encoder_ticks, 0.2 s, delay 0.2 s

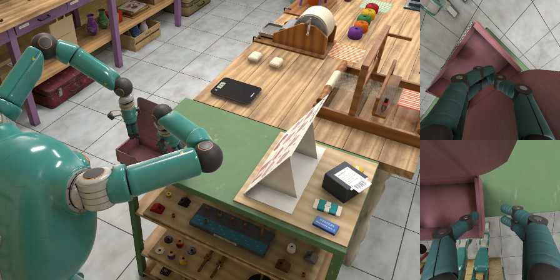R joints 100 66 -78 116 -96 79 -20, 477 -163 946, 21 1 -98, 5 -100 0, 37, tips 0 -28 146, 12 26 147, -12 27 147. L joints 136 40 -119 99 -59 51 110, 481 32 954, 8 -6 -99, 73 68 2, 0, tips 0 2 143, 12 0 145, -12 -4 146. Torso joints 452. Base. Camera -493 -967 2057, 65 42 -63, 56 -83 2
3182,2801,1166,3367,961,2947,1823,37,0,-28,146,12,26,147,-12,27,147,3597,2508,688,3171,1373,2632,3303,0,0,2,143,12,0,145,-12,-4,146,452,0,0,2048

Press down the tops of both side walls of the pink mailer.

3181,2800,1165,3366,961,2947,1823,37,0,-28,146,12,26,147,-12,27,147,3612,2516,651,3179,1406,2618,3465,0,0,5,144,12,-5,147,-12,-6,147,452,0,0,2048
